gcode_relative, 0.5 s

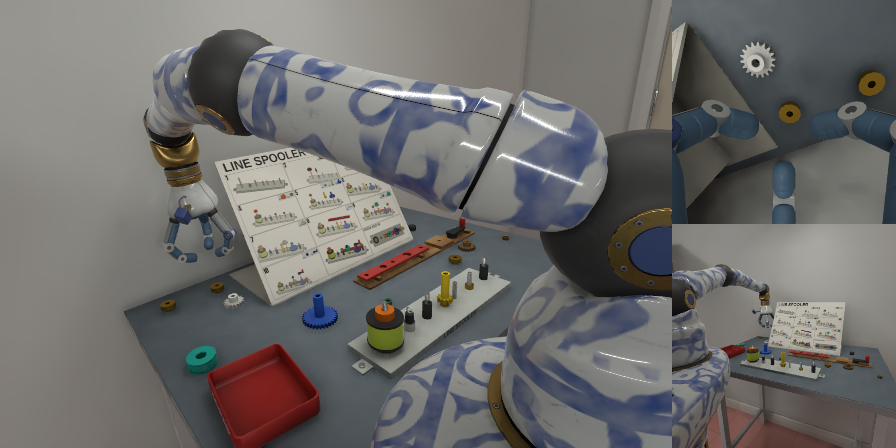R 660 -185 898, -3 -7 -100, 99 13 -4, 41, tips 0 -28 133, 24 14 132, -25 14 132. Base. Camera 131 288 1185, 43 -83 -35, -90 -43 -8

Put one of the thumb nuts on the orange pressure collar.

G91 G1 X15.1 Y-12.9 Z-51.6 A-0.2 B0.3 C-0.9 S40.5
